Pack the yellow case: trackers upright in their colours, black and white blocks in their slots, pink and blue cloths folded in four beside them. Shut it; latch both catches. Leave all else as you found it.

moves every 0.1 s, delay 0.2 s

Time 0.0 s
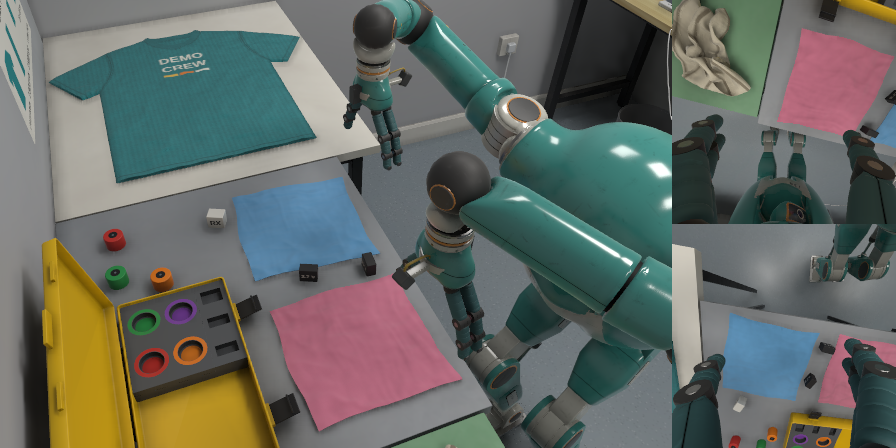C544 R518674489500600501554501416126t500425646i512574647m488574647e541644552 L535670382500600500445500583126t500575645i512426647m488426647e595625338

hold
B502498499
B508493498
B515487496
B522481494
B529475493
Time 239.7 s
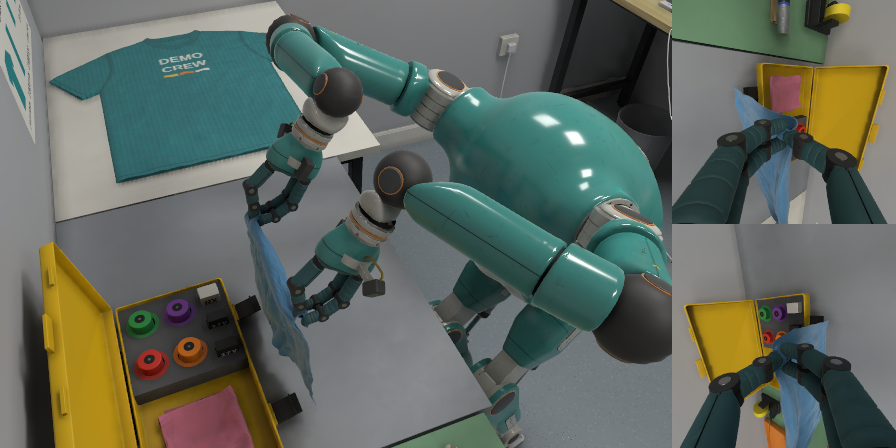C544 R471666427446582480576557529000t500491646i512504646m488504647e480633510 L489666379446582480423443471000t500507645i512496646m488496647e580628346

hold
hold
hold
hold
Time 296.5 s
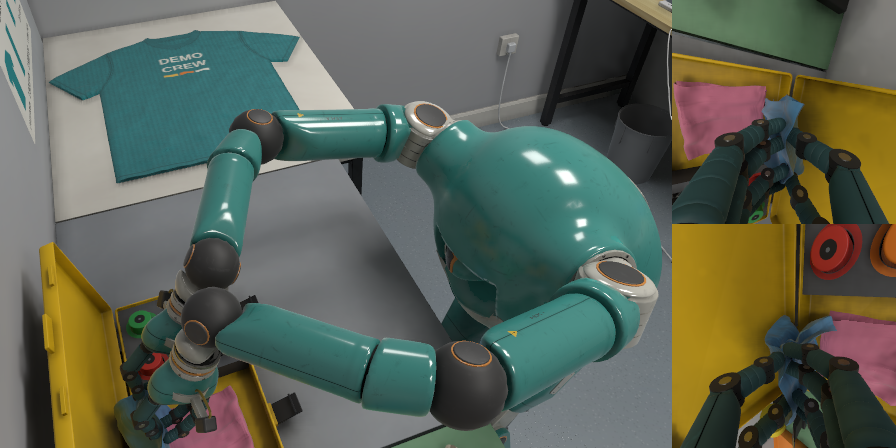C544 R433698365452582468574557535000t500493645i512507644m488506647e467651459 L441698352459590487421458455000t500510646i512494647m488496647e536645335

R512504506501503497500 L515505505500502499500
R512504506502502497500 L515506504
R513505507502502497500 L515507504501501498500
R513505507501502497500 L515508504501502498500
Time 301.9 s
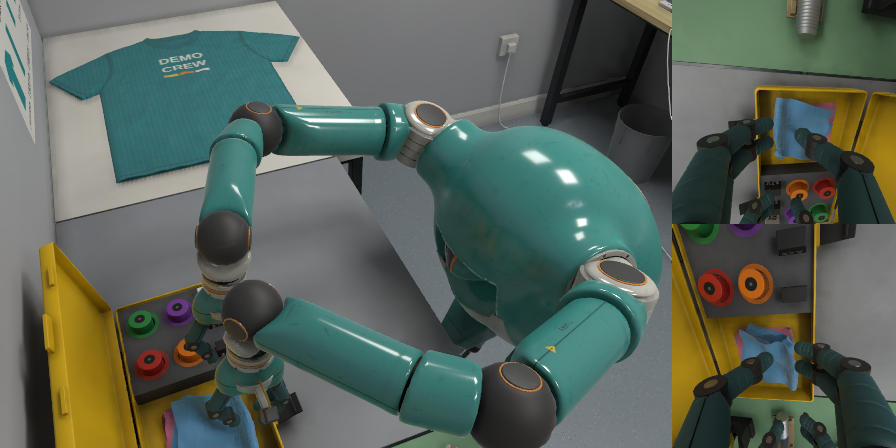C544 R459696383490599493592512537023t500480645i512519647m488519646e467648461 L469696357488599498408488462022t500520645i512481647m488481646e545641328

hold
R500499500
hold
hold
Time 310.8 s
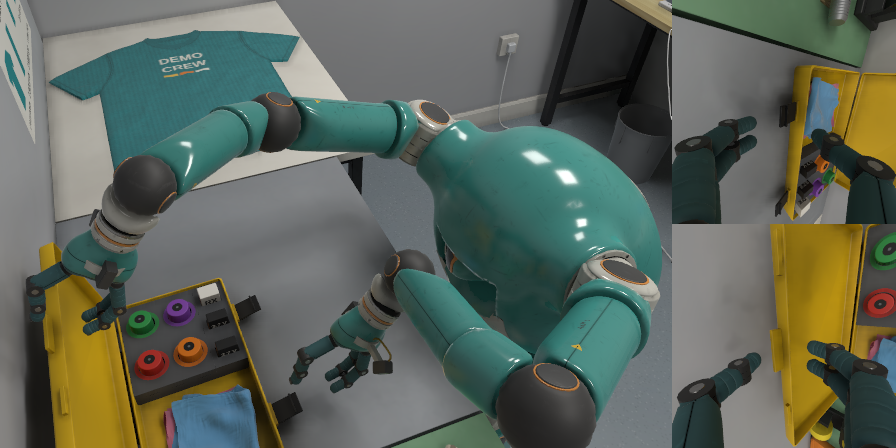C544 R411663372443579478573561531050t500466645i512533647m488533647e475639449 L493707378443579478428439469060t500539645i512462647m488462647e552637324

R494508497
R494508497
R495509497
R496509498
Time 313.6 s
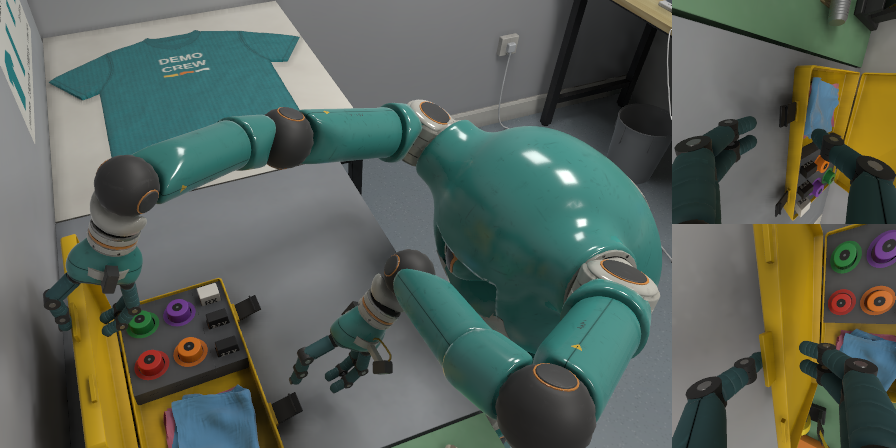C544 R418667374462591485584541536035t500472646i512525647m488525647e480638441 L493707378443579478428439469060t500539645i512462647m488462647e552637324

hold
R500500500t500502500
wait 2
R502500501
R504500502500500499500
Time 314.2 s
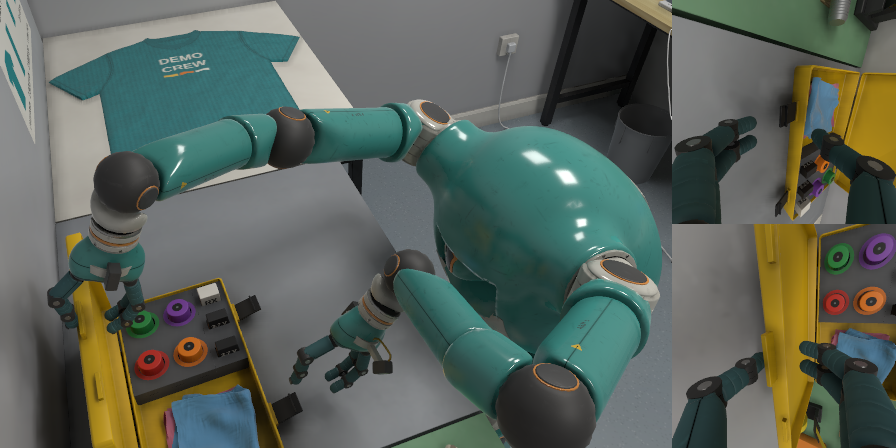C544 R419666374463592486584540536034t500474645i512525647m488525647e481638441 L493707378443579478428439469060t500539645i512462647m488462647e552637324

R507499503501500498500
R510499503501500498500
R512498504501500498500
R512499505500500498500
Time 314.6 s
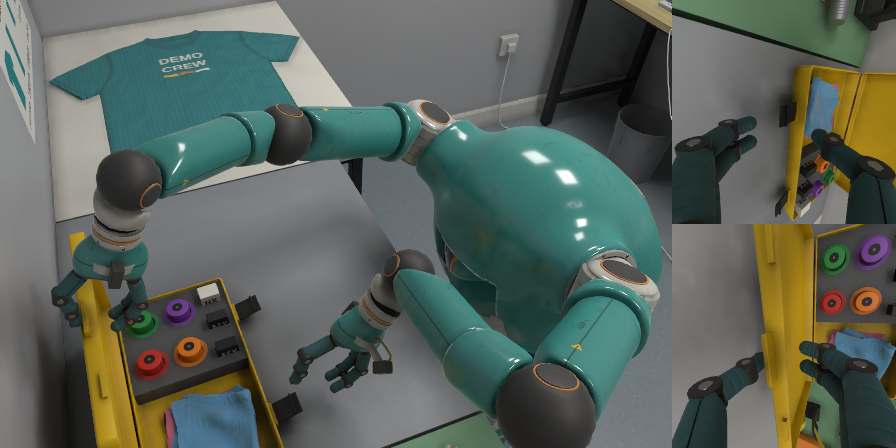C544 R422666375464592487585538536034t500474645i512525647m488525647e479637444 L493707378443579478428439469060t500539645i512462647m488462647e552637324

R512499504500500498500
R512500505
R512500504
R512501504
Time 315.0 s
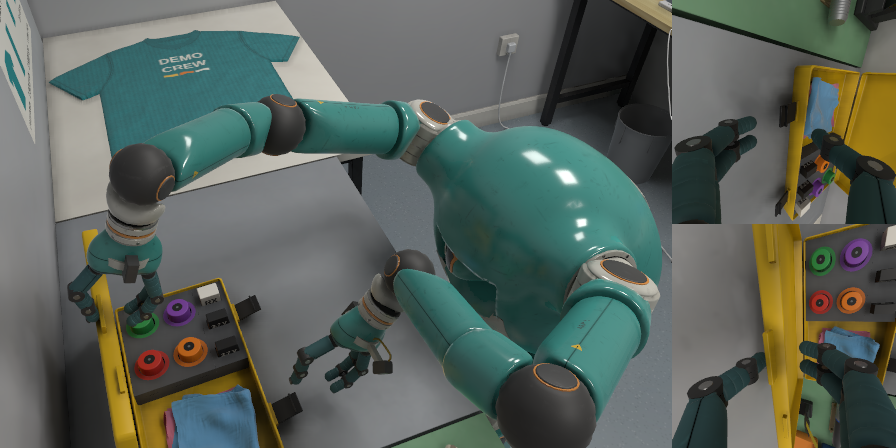C544 R427666377466593487586536536033t500474645i512525647m488525647e476637449 L493707378443579478428439469060t500539645i512462647m488462647e552637324

R512502504500500501500
R512503505
R512503505499500502500
R512503505499500502500t500500499e496495516
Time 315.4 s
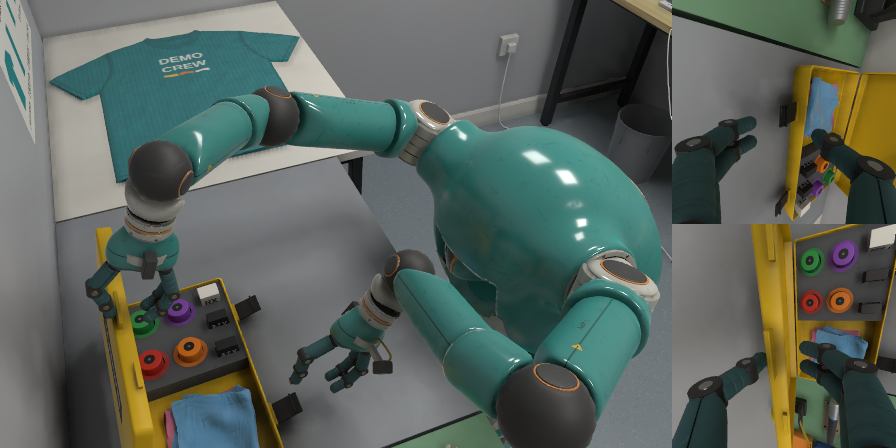C544 R432666379465593487585537536033t500474645i512525647m488525647e474636455 L493707378443579478428439469060t500539645i512462647m488462647e552637324

R512503504499500503500t500500499e497495514
R512504504498500504500t500499500e495499513
R512505504498500504500t500500501
R511505504498500503500
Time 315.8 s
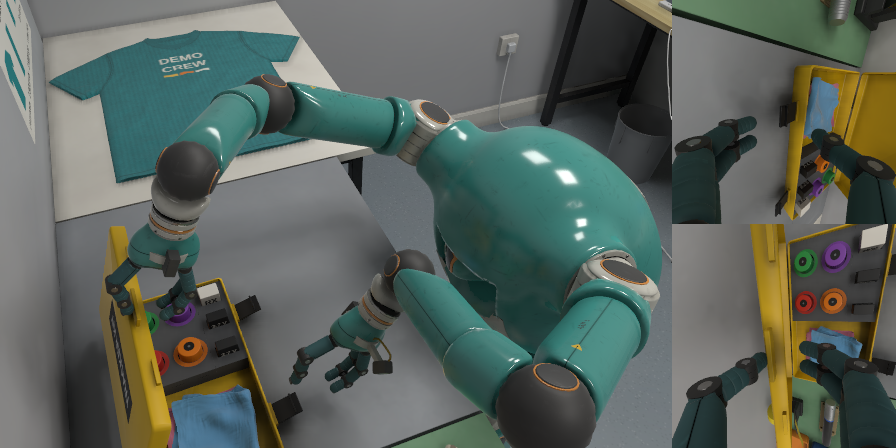C544 R437668381461591486584541536034t500474645i512525647m488525647e472635462 L493707378443579478428439469060t500539645i512462647m488462647e552637324

R511505504499500503500
R511506504499500504500
R511507504498500504500
R510506504498500504500
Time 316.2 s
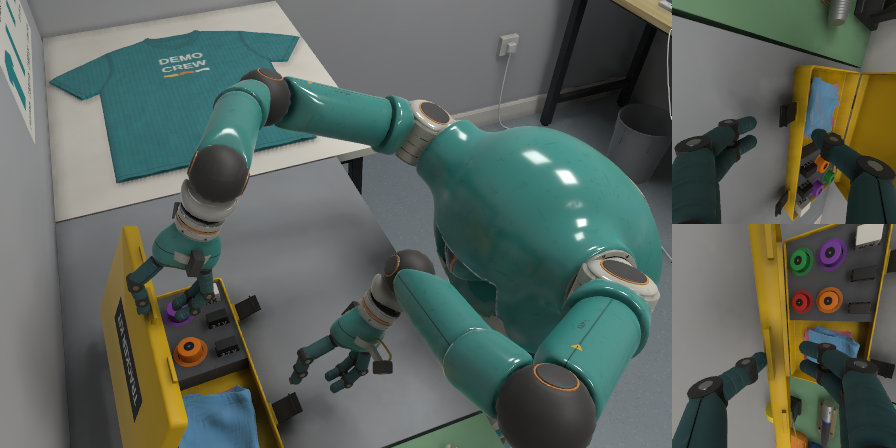C544 R442670383456588483581547534034t500474646i512525647m488525647e470635466 L493707378443579478428439469060t500539645i512462647m488462647e552637324

R507504503499500503500
R505503502500500502500
hold
hold
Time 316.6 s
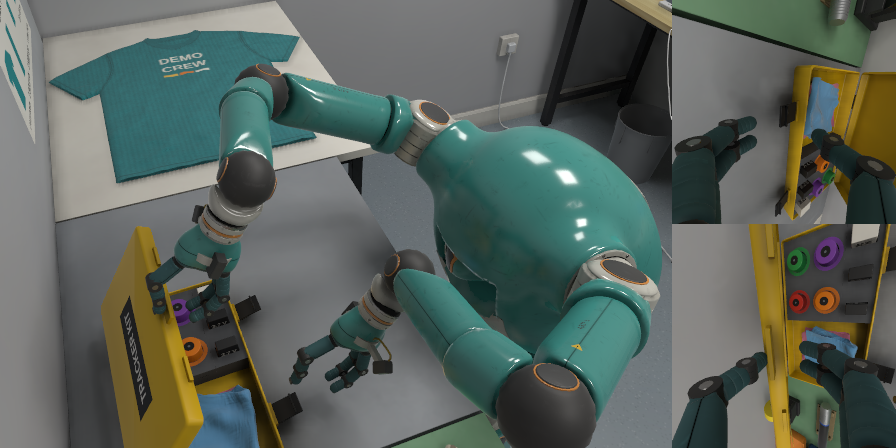C544 R446672384451585481578552533034t500474646i512525647m488525647e469636469 L493707378443579478428439469060t500539645i512462647m488462647e552637324

R500500500
hold
hold
R502502501499500501500
R505504502
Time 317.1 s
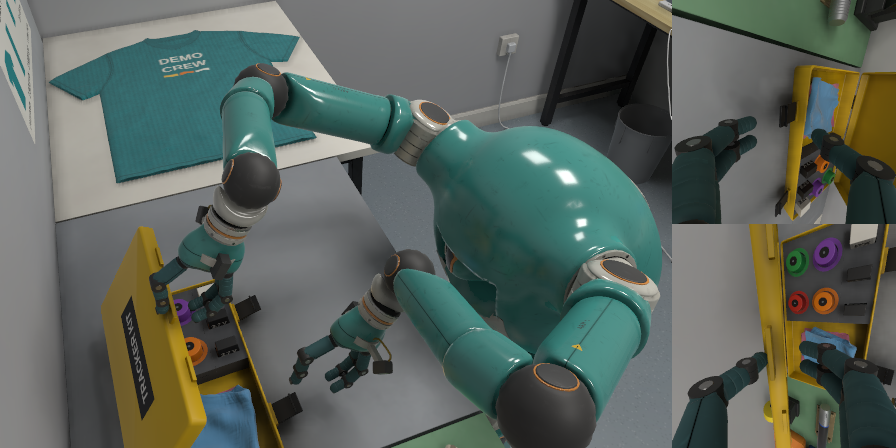C544 R446672384450585482578553533034t500474646i512525647m488525647e469636469 L493707378443579478428439469060t500539645i512462647m488462647e552637324

R509507503499500502500
R512510504499500503500
R512511504499500503500
R511512504499500503500t500500499
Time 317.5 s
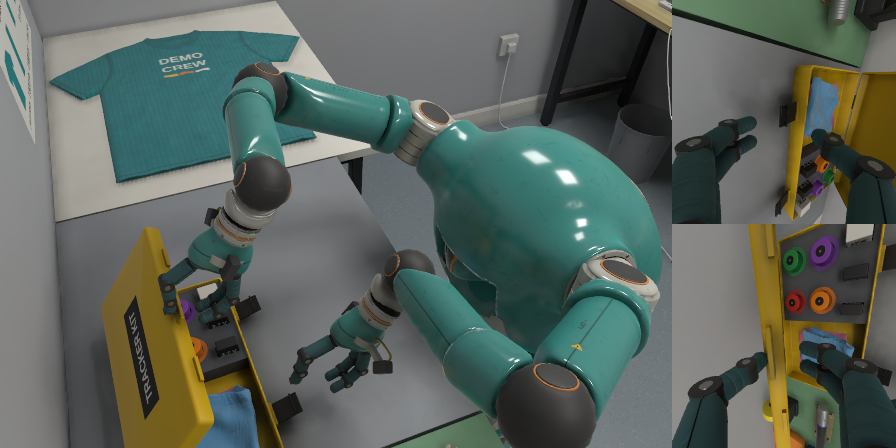C544 R450675386447583480576556532034t500474646i512525647m488525647e469636471 L493707378443579478428439469060t500539645i512462647m488462647e552637324

R511513504499500503500
R512513504499500503500
R511513504499500503500
R510513504499500502500t500500501
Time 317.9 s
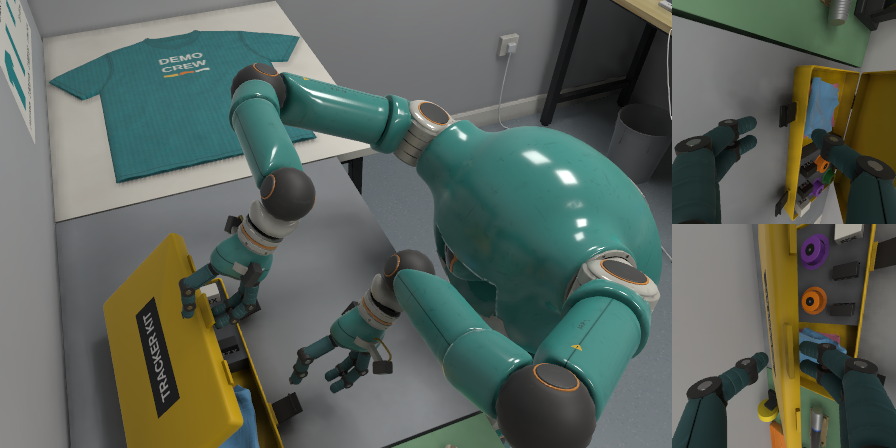C544 R454680387443580479573560531034t500474645i512525647m488525647e468638473 L493707378443579478427439469060t500539645i512462647m488462647e552637324

R510513504499500502500
R509514504499500502500
R508515503500500502500
R508515503500500502500e499503498
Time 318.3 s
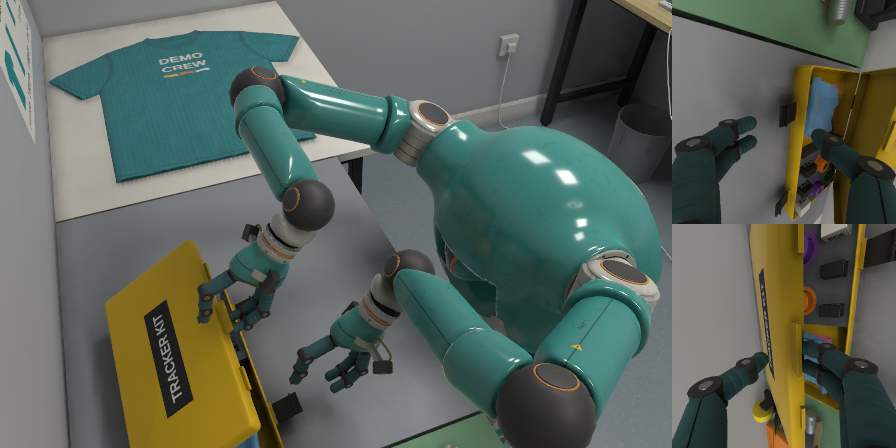C544 R459686389440577477571564530034t500474646i512525647m488525647e467640473 L493707378443579478428439469060t500539645i512462647m488462647e552637324

R508515502499500502500e499502499
R507515502499500502500
R507516502500500502500
R506516502499500502500
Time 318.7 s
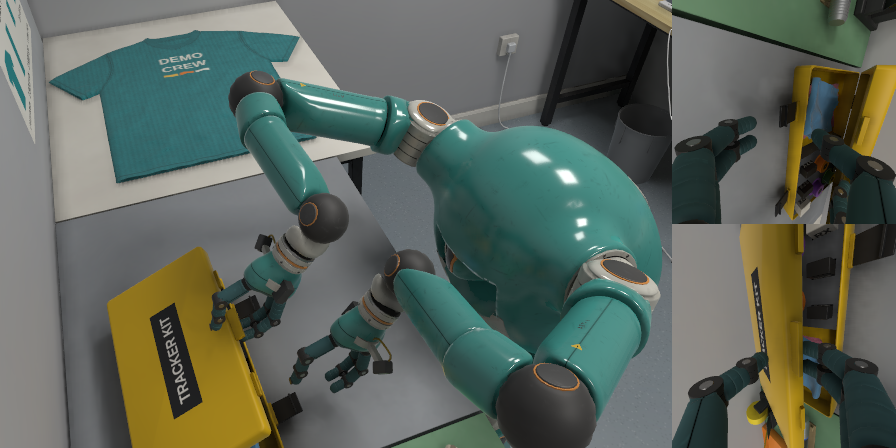C544 R462693390438575477569566530034t500474646i512525647m488525647e466642472 L493707378443579478428439469060t500539645i512462647m488462647e552637324

R505516502499500502500
R504516502499500502500
R504514502
R503513502500500501500
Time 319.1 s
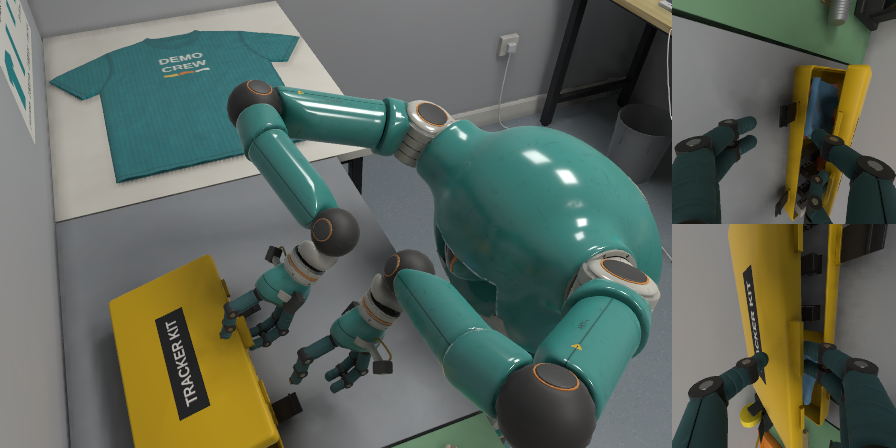C544 R464700391436572476567569529034t500474646i512525647m488525647e465645470 L493707378443579478428439469060t500539645i512462647m488462647e552637324

R502512501500500502500
R502512501
R502511501
R502511501i500499500e499503499
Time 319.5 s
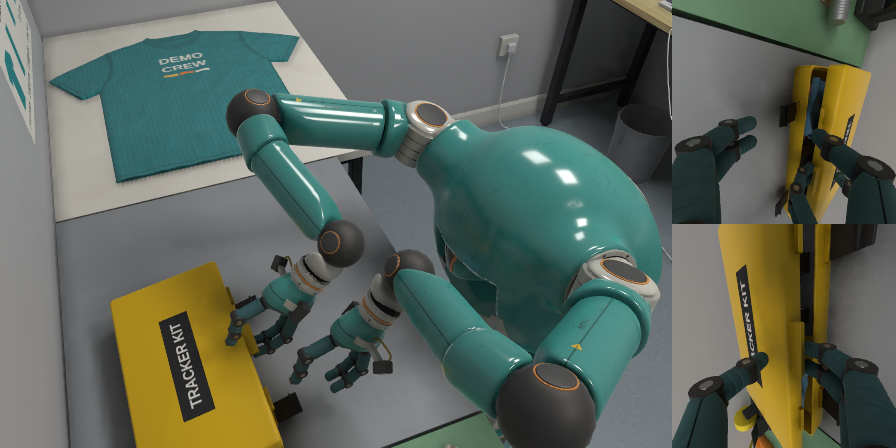C544 R465705392434571475565570528034t500474646i512525647m488525647e465648469 L493707378443579478428439469060t500539645i512462647m488462647e552637324

R502511500e500502497
R502510500
R501508501
R501506501
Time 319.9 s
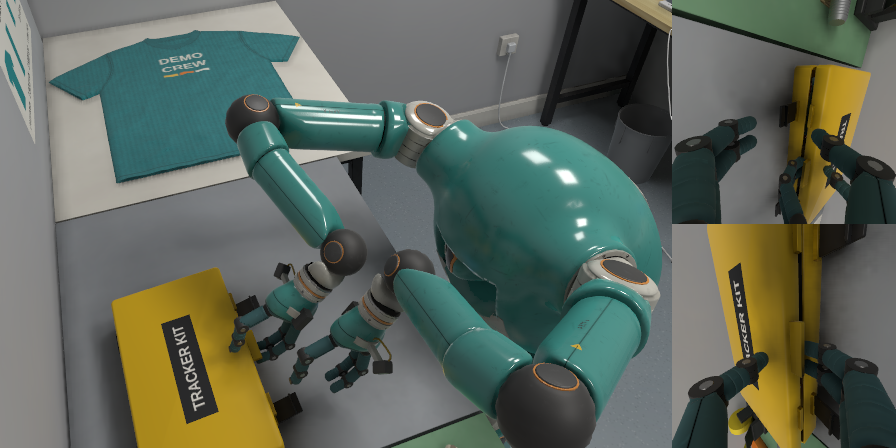C544 R466710392434571475565570528034t500474646i512525647m488525647e465650468 L493707378443579478428439469060t500539645i512462647m488462647e552637324

hold
hold
hold
R501499500t500492500i500508500m500507500 L500501500500500501500t500505500i500495500m500495500
R503499501m500508500
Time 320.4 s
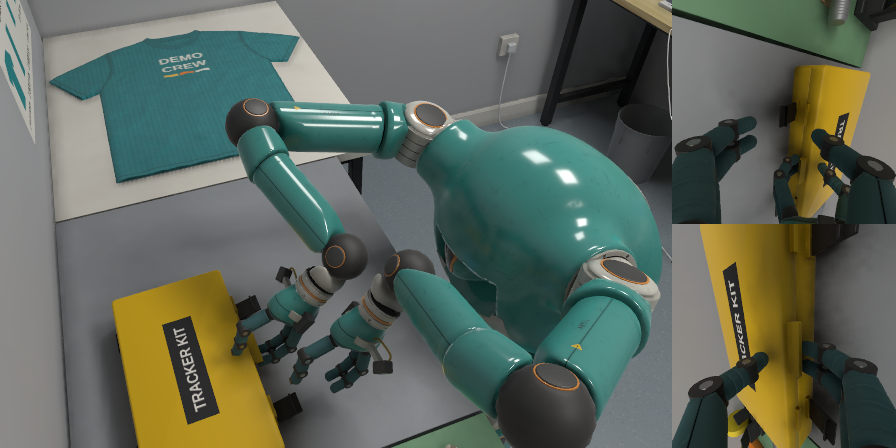C544 R466711392434571475565570528034t500474646i512525647m488525647e464651467 L493707378443579478428439469060t500539645i512462647m488462647e552637324

R505499502 L499502499499500502500
R507498502 L498502499498500504500
R507494502501499499500 L497503499498500505500
R506490501503498497500 L497504499498500505500
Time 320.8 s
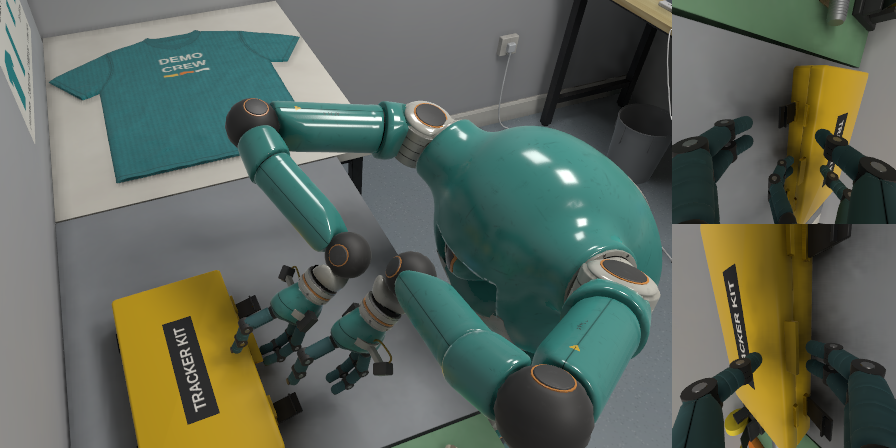C544 R468711393434571475565570528049t500467646i512532647m488533647e465651467 L492708377440576477430436469069t500544645i512458647m488458647e551638324

R503486500504497495500 L497504498498500505500
R500484498505495494500 L496504498498500505500
R497483496507493494500 L496504499498500505500
R494484494507492494500 L497504499498500505500
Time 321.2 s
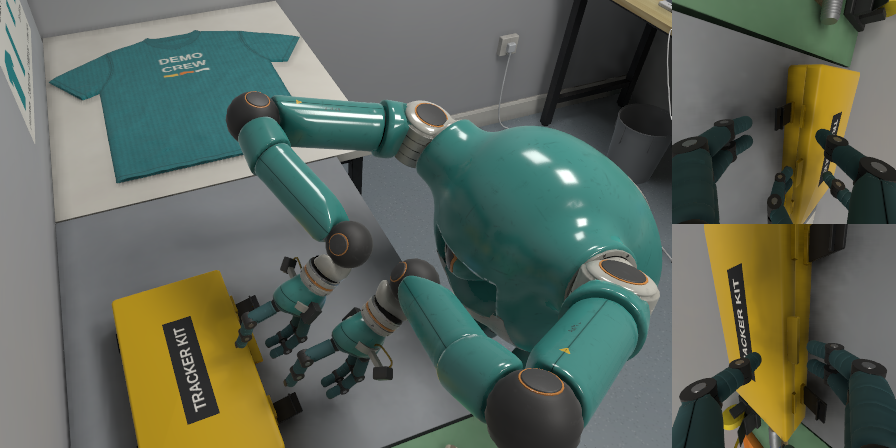C544 R470705393440576476568564536050t500466646i512533647m488533647e465647469 L491709377434571475435430471069t500544645i512458647m488457646e549640324

R493487491507490494500 L497504499498500505500
R491490490507489494500 L497504499498500506500e494504504
R490492489506487494500 L496504499498500506500
R489494488506486495500 L496503498498500505500
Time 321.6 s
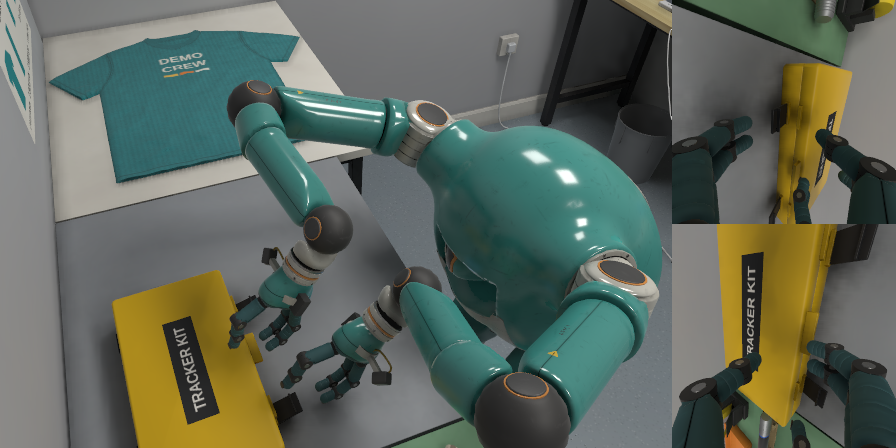C544 R467700389451584478567553552050t500466646i512533647m488533647e466644471 L489711376429565473441424474069t500544645i512458647m488457646e547643325

R488495488506486495500 L497503499498500504500
R489495487506486495500 L498503499498500504500
R489495488506486495500e502498493 L498502499
R489495488506486495500 L499501500500500502500
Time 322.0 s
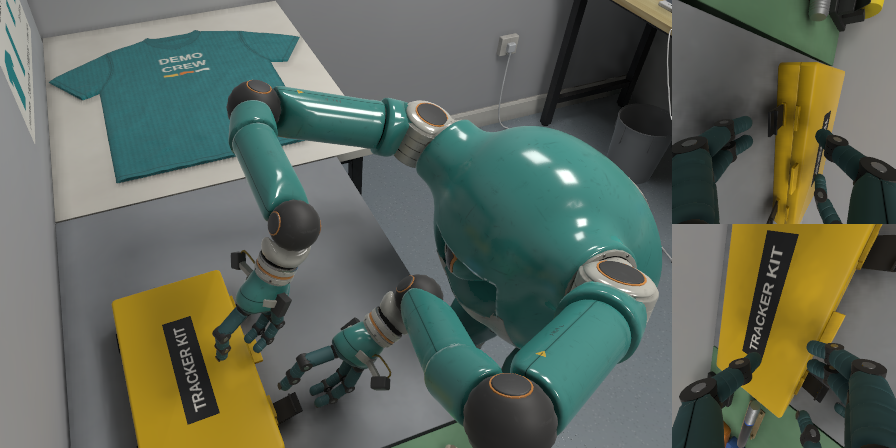C544 R463697384464590477558542570050t500466646i512533647m488533647e465645471 L488712376424559471446419476069t500544645i512458647m488457646e544645326

R489494487505485495500 L500501500500500501500
R490496487505485495500
R492498487505485496500
R494499486503485497500
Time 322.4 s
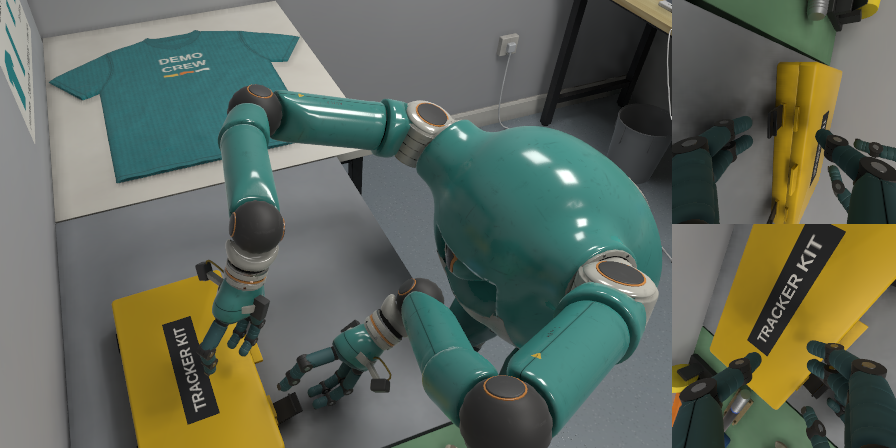C544 R459695378476595478544531584050t500466646i512533647m488533647e466645466 L487713376423557471448418476069t500544645i512458647m488457646e544646326

R496501486502485498500
R496502486501484499500
R498503485500484499500
R498503485500484499500
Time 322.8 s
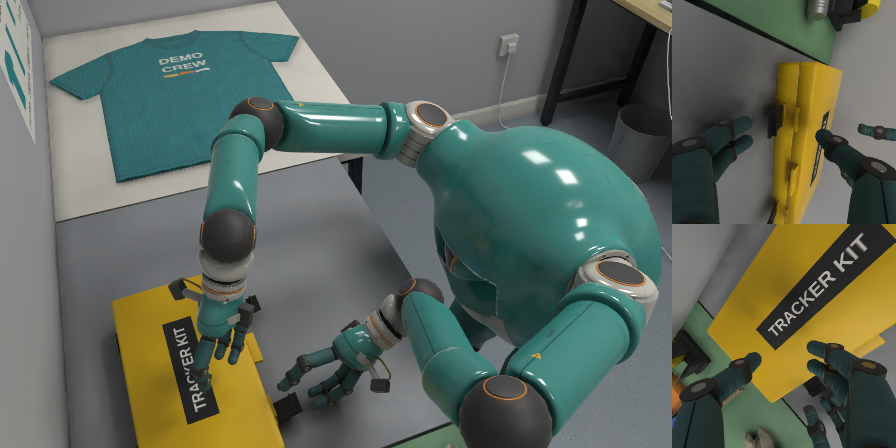C544 R457696372486596477524526594050t500466646i512533647m488533647e467648460 L487713375423557471448418476069t500544645i512458647m488457646e544646326

R499503485500484499500
R499503485500484499500
R498503485500484499500
R498504486500484499500
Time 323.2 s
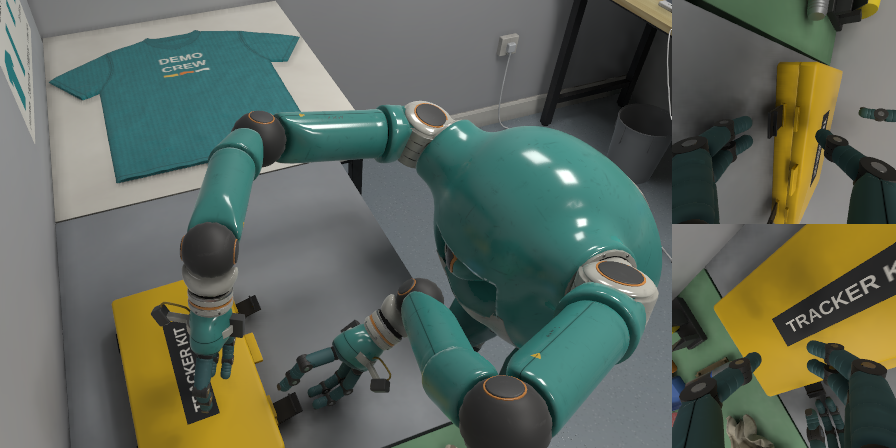C544 R456697365494597475501526597050t500466646i512533647m488533647e469651454 L487713376423557471448418476069t500544645i512458647m488457646e544646326

R499504485500484499500
R499503485500484498500
R499503486500485499500
R498504487500487499500
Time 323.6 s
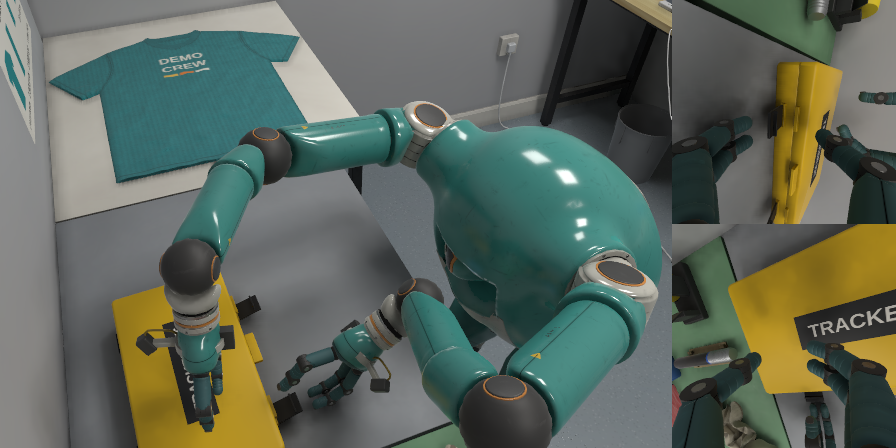C544 R456698359503597474479526594050t500466646i512533647m488533647e472654446 L487713376423557471448418476069t500544645i512458647m488457646e544646326

R499505490501489499500
R500507492500492500500
R500508495
R500509498500499500500
